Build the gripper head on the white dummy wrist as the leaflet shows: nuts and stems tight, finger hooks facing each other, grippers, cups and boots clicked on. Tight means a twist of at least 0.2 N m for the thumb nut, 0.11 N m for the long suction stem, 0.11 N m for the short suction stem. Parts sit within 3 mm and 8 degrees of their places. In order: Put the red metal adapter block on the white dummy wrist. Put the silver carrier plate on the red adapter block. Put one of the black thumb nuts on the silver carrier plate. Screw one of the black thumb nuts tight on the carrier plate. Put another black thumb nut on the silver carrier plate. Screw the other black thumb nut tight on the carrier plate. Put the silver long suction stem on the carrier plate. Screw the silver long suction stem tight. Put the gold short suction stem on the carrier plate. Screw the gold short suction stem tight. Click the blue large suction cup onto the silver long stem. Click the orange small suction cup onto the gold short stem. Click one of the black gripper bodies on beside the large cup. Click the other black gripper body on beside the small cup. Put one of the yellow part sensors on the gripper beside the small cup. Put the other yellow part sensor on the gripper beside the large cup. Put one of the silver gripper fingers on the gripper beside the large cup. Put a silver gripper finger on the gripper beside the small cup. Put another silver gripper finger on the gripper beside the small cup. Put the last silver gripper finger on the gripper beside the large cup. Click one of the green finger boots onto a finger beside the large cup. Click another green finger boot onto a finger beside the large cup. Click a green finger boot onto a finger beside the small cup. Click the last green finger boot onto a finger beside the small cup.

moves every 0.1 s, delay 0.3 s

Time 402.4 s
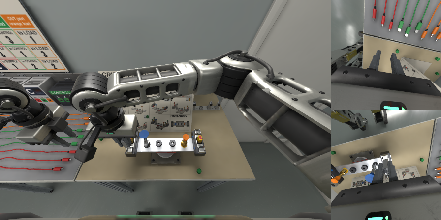C548 R466588292500600500400500500013e537534307 L412595299500600500500500600029e369530242 E500549

R501507500
R500506500
R500505500
R500504500
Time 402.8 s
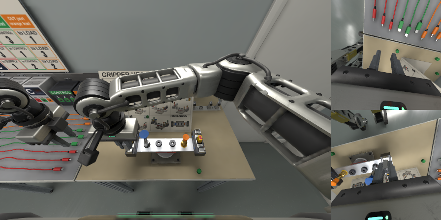C548 R466591292500600500400500500013e537535307 L412595299500600500500500600029e369530242 E500549

R500504500
hold
hold
hold
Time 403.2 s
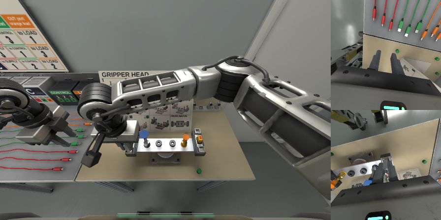C548 R467593292500600500400500500013e537536307 L412595299500600500500500600029e369530242 E500549

R500501499
R500503499500500500500
R500504499
R500504499
R500504499
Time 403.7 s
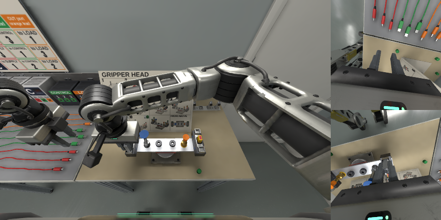C548 R467594292500600501400500500013e537537307 L412595299500600500500500600029e369530242 E500549

R500504499
R500503499
hold
hold
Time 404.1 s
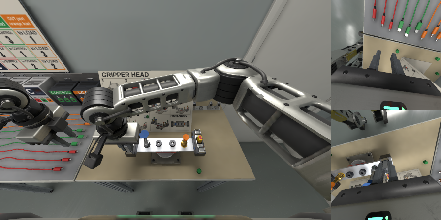C548 R467596292500600501400500500013e537537307 L412595299500600500500500600029e369530242 E500549

R500501499500500500515
R500501499500500500511
R500501500
hold
hold
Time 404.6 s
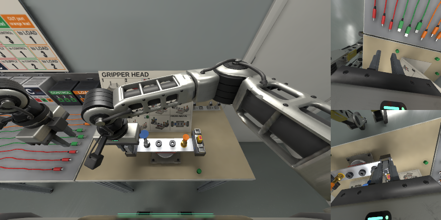C548 R467596291500600501400500500029e537538307 L412595299500600500500500600029e369530242 E500549

hold
R500489500
R501477501
R504471503
R509470507499503500500
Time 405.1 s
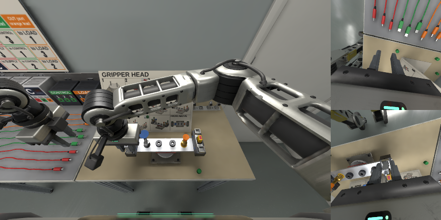C548 R467597291500600501400500500024e537538307 L412595299500600500500500600029e369530242 E500549

R521471517500511500500
R532474525500520499500
R538480528500526500500
R539485529500529500500
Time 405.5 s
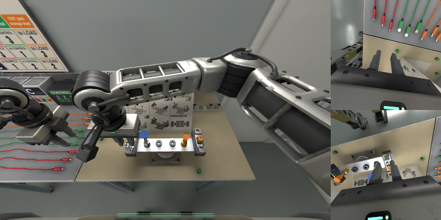C548 R468585293500600500400500502024e539532308 L412595299500600500500500600029e369530242 E500549

R538488529500529500500
R536491528499529499500
R534493526499529499500
R533495526500529500507
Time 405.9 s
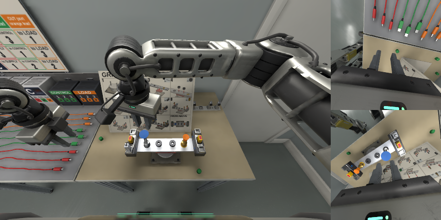C548 R484576304500600501407499537024e556528310 L412595299500600500500500600029e369530242 E500549

R532496525501529500500
R531497524500530500500
R530498523500529499500
R530499523500529499500
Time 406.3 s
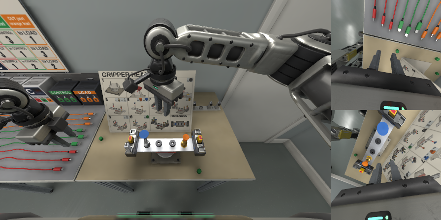C548 R499573316500600500432500573029e570526308 L412595299500600500500500600029e369530242 E500549

R530500523500529500500
R530500523500529500500
R530501523500529500500
R530502523500529500500
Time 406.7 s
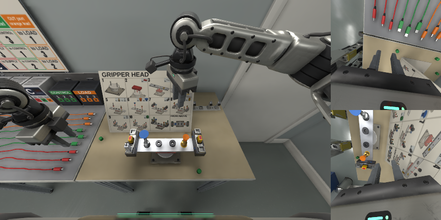C548 R513572326500600500471500596031e581526305 L412595299500600500500500600029e369530242 E500549

R529505522500529500500
R529508522501529499500
R528512522501529499500
R528516522500529500500
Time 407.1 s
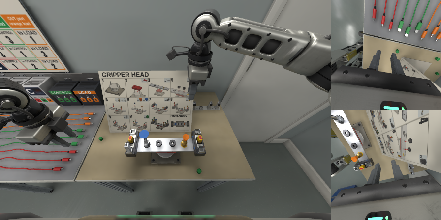C548 R526572336500600499515501599031e588526301 L412595299500600500500500600029e369530242 E500549

R528519521500529500500
R527522520500529500500
R527524521501529500500
R526527521501529500500
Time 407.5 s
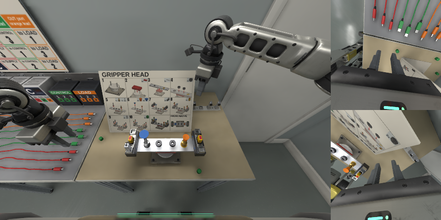C548 R538577346500600500556500583031e593529299 L412595299500600500500500600029e369530242 E500549

R527530521500529500500
R528533521500529500500
R528534522500527499500
R527532521501524499500
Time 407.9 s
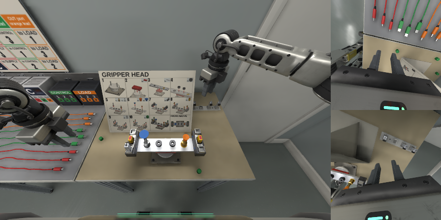C548 R550587355500600500586500551031e595533298 L412595299500600500500500600029e369530242 E500549

R522526517501519500500
R516519512501512500500
R508510507501506500500
hold
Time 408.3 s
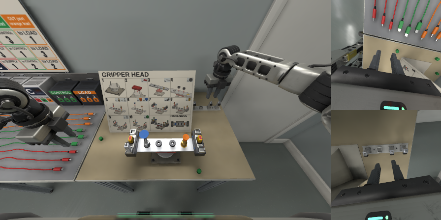C548 R563602364500600499599500512031e592539299 L412595299500600500500500600029e369530242 E500549

hold
R500499500
hold
hold
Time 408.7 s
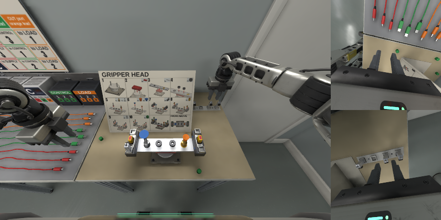C548 R567607367500600500600500500031e590542299 L412595299500600500500500600029e369530242 E500549

hold
R500510500
R500521500499499500500
R500528499
R500527499500499499500
R500522500
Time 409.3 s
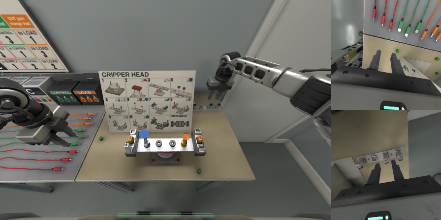C548 R567608367500600500600500500031e590542299 L412595299500600500500500600029e369530242 E500549

R499516500
R499509500
hold
hold
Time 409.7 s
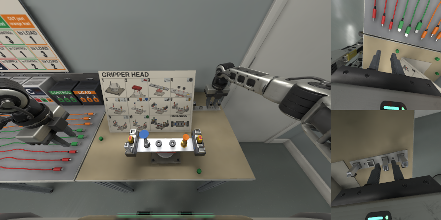C548 R567619367501600499600499502031e586547300 L412595299500600500500500600029e369530242 E500549

R501499500500500500469
hold
R500500500
hold
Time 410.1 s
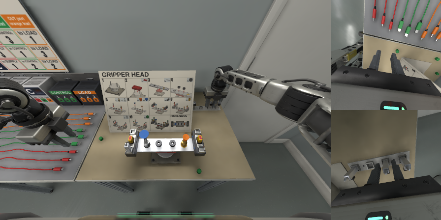C548 R567622367501600500600499502031e586549300 L412595299500600500500500600029e369530242 E500549

hold
hold
R500489500
R498477497
R491470485
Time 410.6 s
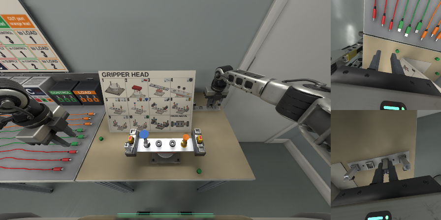C548 R567622367501600499600499502014e586549300 L412595299500600500500500600029e369530242 E500549

R484470472
R479473464
R476476459
R475479457e519488488
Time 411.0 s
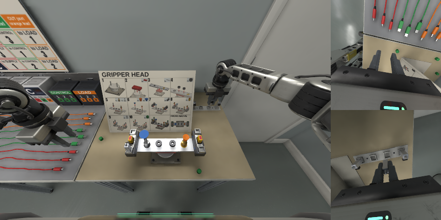C548 R564612362501600500600499502014e591545298 L412595299500600500500500600029e369530242 E500549

R475479456499501500500
R474479456
R474480456
R475480456499501500500
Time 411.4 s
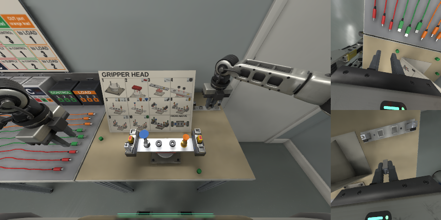C548 R554602345501600501600499502014e601540292 L412595299500600500500500600029e369530242 E500549

R474480456
R474481457
R476485460
R481493468
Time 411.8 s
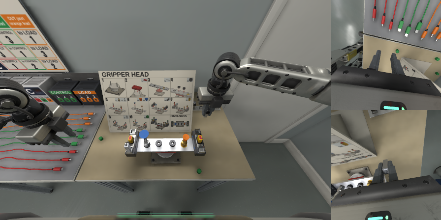C548 R543593326501600500600499500014e604536290 L412595299500600500500500600029e369530242 E500549

R487501478
R493503489
hold
hold
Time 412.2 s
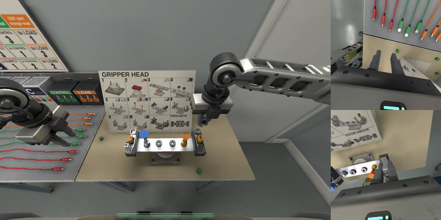C548 R534588311501600500600499500014e603535292 L412595299500600500500500600029e369530242 E500549

hold
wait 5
R500505501
R499510502
R499510502
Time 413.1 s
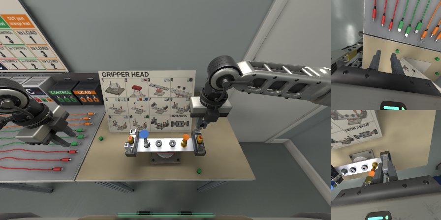C548 R532588309501600500600499500014e602536292 L412595299500600500500500600029e369530242 E500549

R500508501
R500506500500501500500
R500504500
R500504500
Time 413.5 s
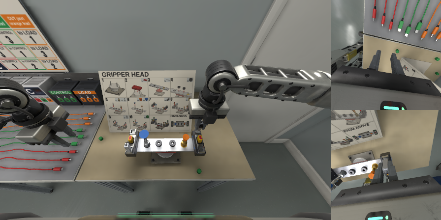C548 R532591310501600499600499500014e601537292 L412595299500600500500500600029e369530242 E500549

R500504500
hold
hold
hold
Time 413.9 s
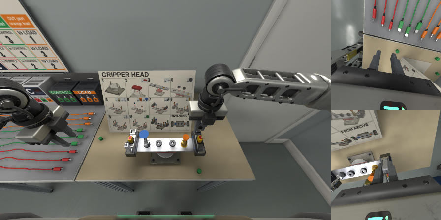C548 R532594310501600499600499499014e601538292 L412595299500600500500500600029e369530242 E500549

R500502500
R500503500
R500504500
R500504500
R500504500
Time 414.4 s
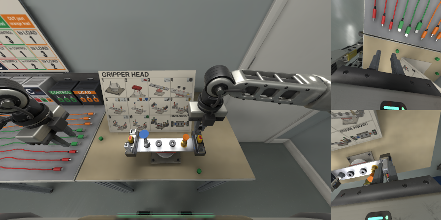C548 R532594310501600499600499499014e601539292 L412595299500600500500500600029e369530242 E500549

R500504500
hold
hold
R500502500500500500514 L500500500
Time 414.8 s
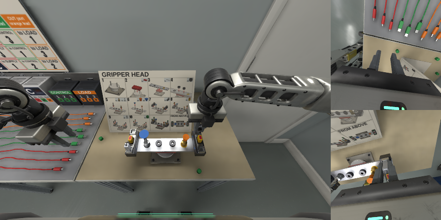C548 R532596310501600499600499499014e601540292 L412595299500600500500500600029e369530242 E500549

R500502500500500500511
hold
hold
hold
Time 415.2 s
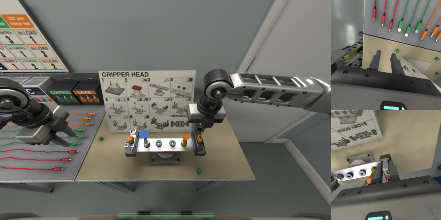C548 R532597310501600500600499499028e601540292 L412595299500600500500500600029e369530242 E500549

hold
R500489500e501491501
R501478501
R502472502
R505472506
